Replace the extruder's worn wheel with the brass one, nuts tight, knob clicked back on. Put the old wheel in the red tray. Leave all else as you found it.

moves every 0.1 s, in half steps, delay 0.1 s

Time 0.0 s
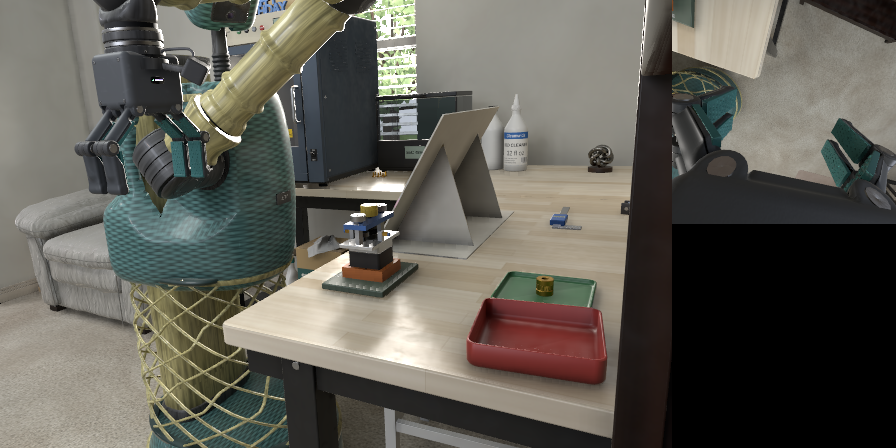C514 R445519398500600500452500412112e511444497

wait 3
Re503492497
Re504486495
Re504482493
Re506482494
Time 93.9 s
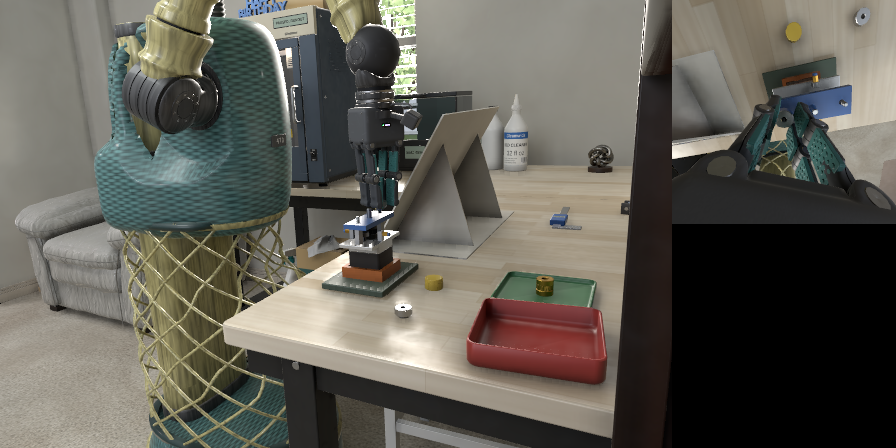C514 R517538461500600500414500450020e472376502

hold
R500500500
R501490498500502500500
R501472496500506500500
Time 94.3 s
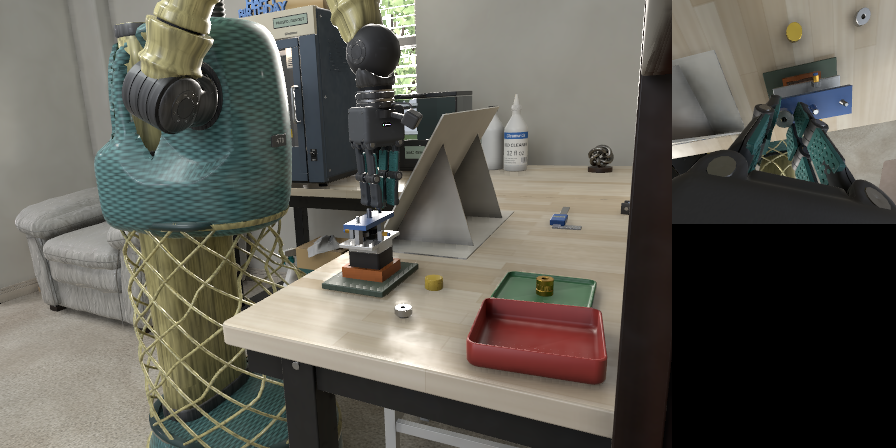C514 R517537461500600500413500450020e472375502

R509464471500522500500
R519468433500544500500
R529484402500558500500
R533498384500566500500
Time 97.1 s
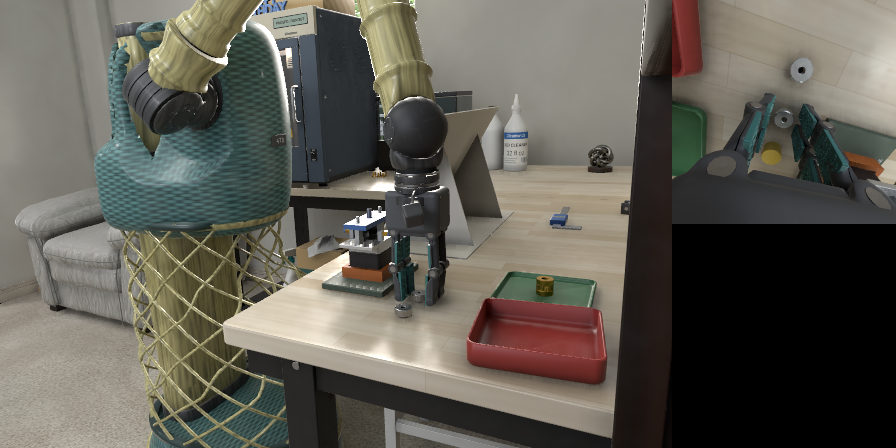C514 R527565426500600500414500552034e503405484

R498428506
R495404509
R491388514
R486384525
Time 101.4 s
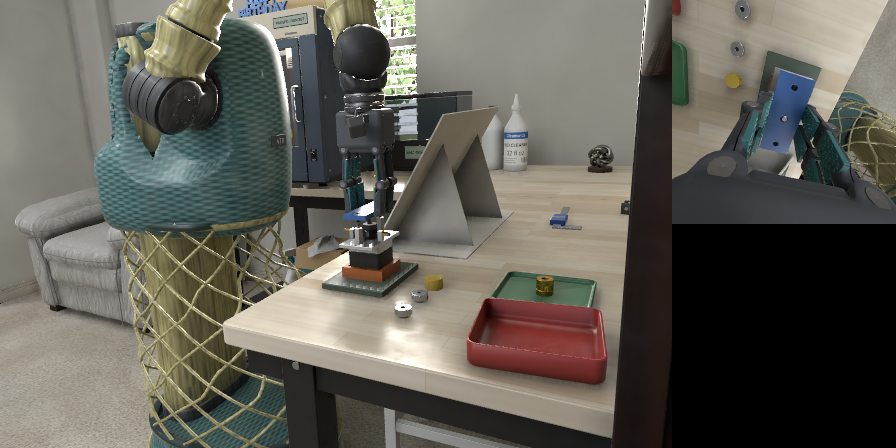C514 R512535452500600500415500552039e481379517

R447468416
R437488396e479494426
R434508393e502510423
R443544410e515526408
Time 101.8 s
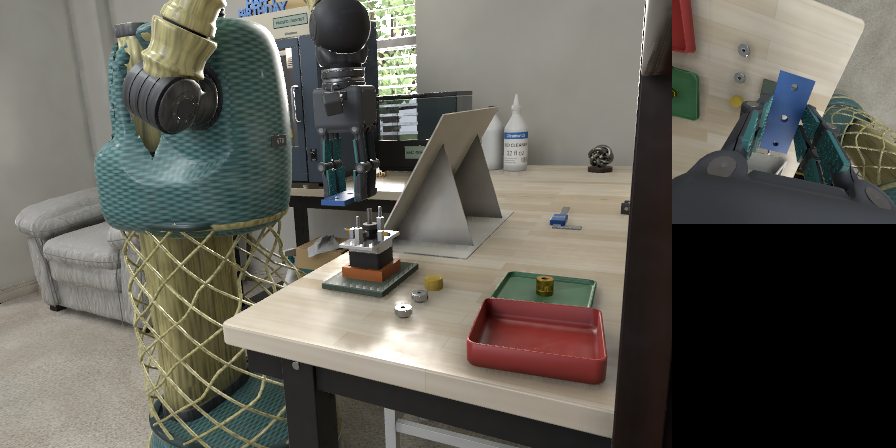C514 R501530434501600501415500552039e477378502

R455582429
R472610451
R485622474
R494610492
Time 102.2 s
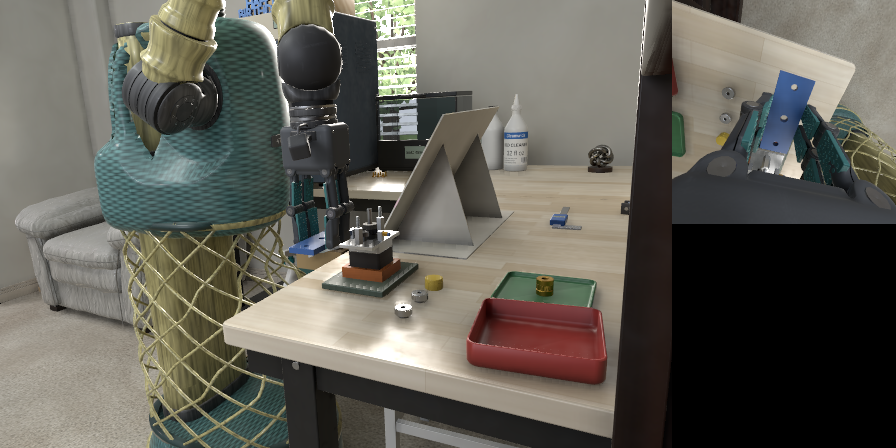C514 R492549420500600501415500552039e481389477

R498594499
R499566502
R499540502
R501516503
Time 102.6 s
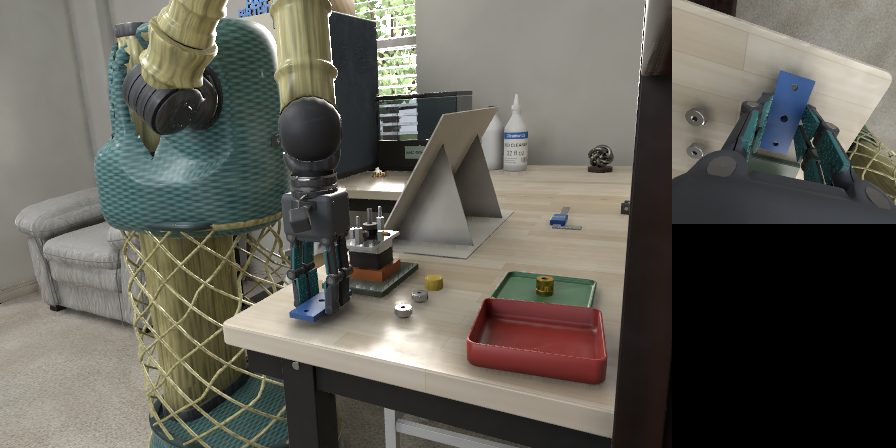C514 R491567420500600500415500552039e483398464

hold
hold
R500502500
R500502500500500500513
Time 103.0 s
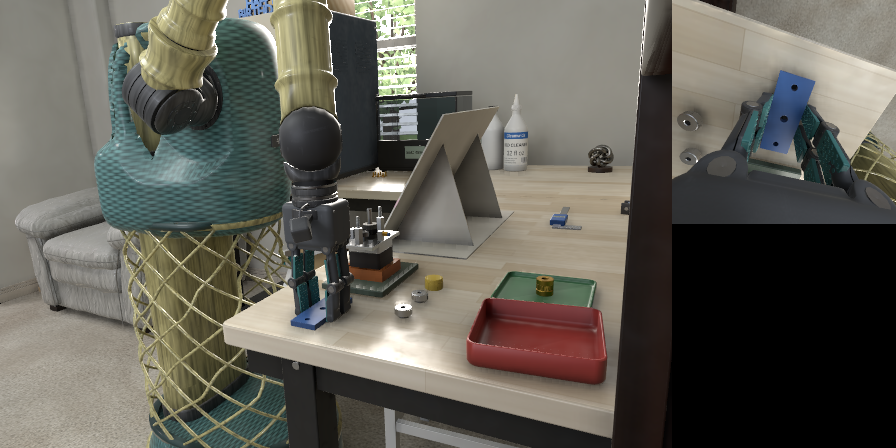C514 R491568420500600500415500552039e483398464

hold
hold
hold
hold
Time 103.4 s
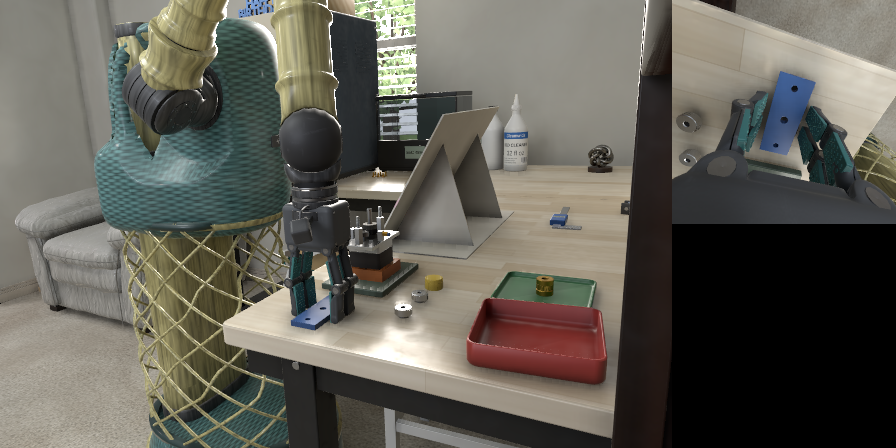C514 R491568420500600500415500552052e483398463

hold
R499482502
R499462502
R501434503
R503412503
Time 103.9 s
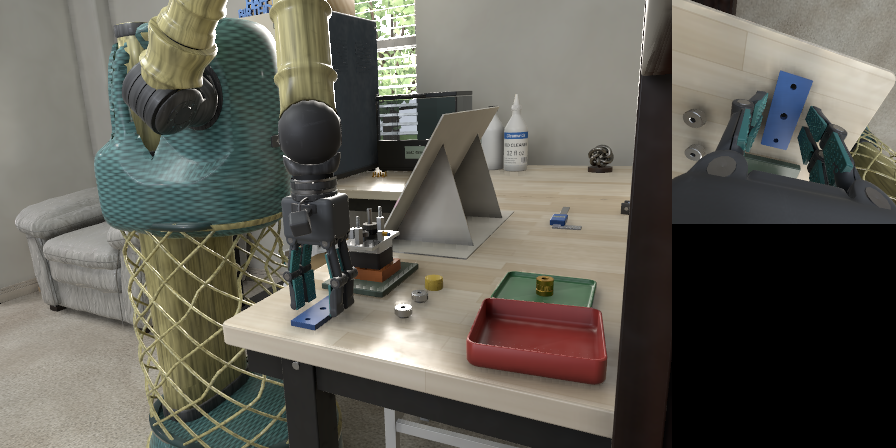C514 R491562420500600500415500552052e482393470

R505396510
R510392520
R522398536
R535414555
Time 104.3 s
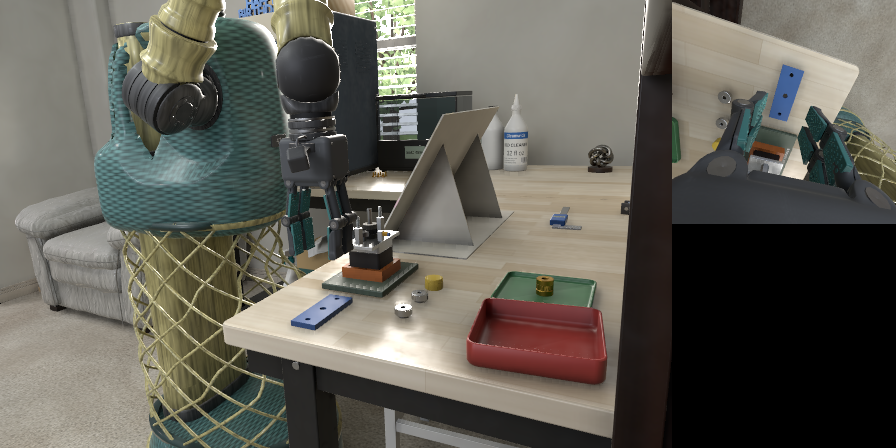C514 R493540423501600500415501552052e479382493

R549446577
R557478592
R558498594
R554504587e503496558
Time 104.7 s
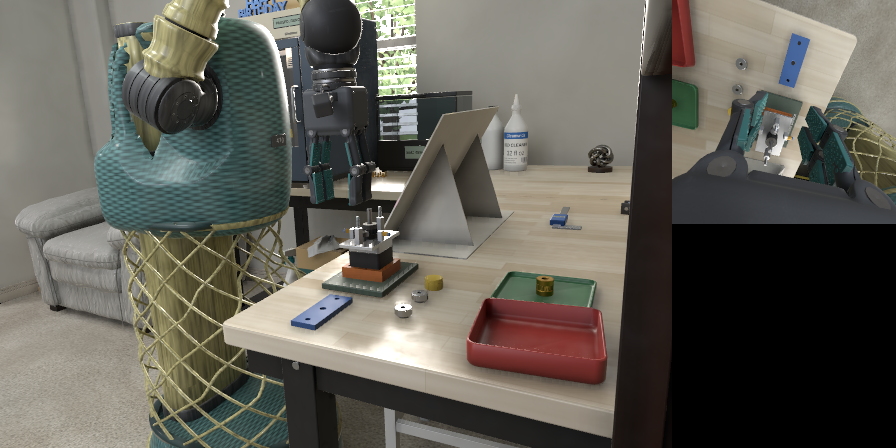C514 R504530440500600499415500552052e482379515

R543510568e489492522
R528512545e492496504
R514510521
hold
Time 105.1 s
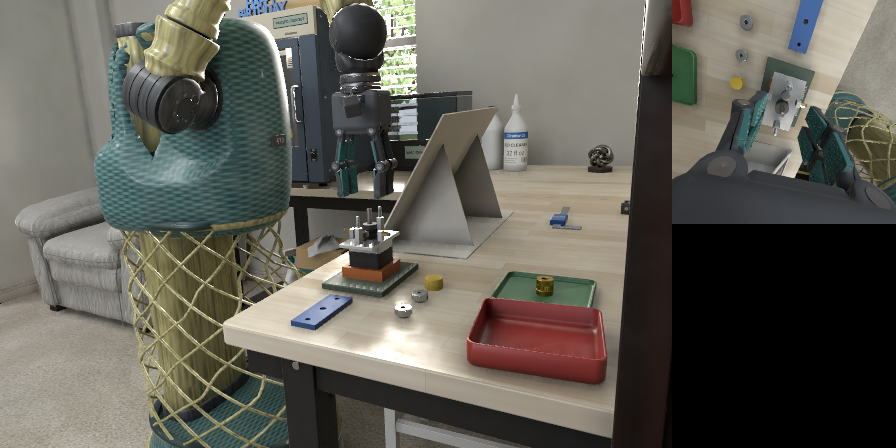C514 R512532452500600500415500552052e481379520

hold
hold
hold
hold
